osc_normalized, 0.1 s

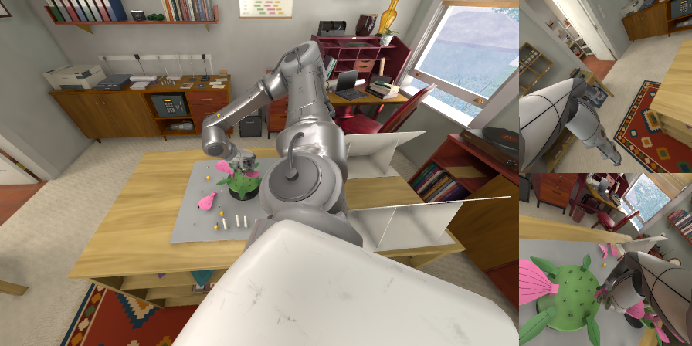R 374 -532 165, -7 2 -100, -43 -90 1, 0, tips 17 39 133, 17 62 135, 7 49 68, -11 46 60. L 587 191 483, 0 0 -100, -100 0 0, 104, tips 9 10 133, 25 -112 135, 6 -113 135, -11 -113 131. Base. Head -65 45. Camera 89 -75 697, 30 -64 -71, -90 -43 0

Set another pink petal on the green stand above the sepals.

[-0.020, 0.000, -0.055, -0.007, 0.019, -0.013, 1.00, 0.000, 0.000, 0.000, 0.000, 0.000, 0.000, 0.000, 0.000, 0.000, 0.000, 0.000, 0.000, 0.000, 0.000, 0.000, 0.000, 0.000, 0.000, -1.00, 0.000, 0.000, 0.000, 0.000, 0.000, 0.000, 0.000, 0.000, 0.000, 0.000, 0.000, 0.000, 0.000, 0.000, 0.000, 0.000, 0.000]
